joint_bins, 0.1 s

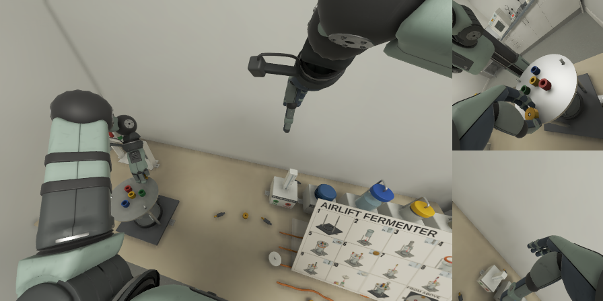R joints 158 8 68 88 74 -31 -11, 457 -22 513, 0 0 -100, 100 0 0, 81, tips 13 -10 103, 18 89 104, 3 90 105, -11 90 102. L joints 123 24 -40 76 -71 -72 -124, 377 423 195, 0 1 -100, 76 64 1, 19, tips 12 -23 104, 20 -54 105, 5 -56 105, -9 -35 48. Torso joints 744. Base. Camera 131 25 717, 66 19 -73, 28 -96 0

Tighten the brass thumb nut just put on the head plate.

128 128 128 128 128 128 128 255 128 128 128 128 128 128 128 128 128 128 128 128 117 105 107 133 123 139 92 12 128 127 128 127 129 128 128 128 128 128 128 128 128 128 128 128
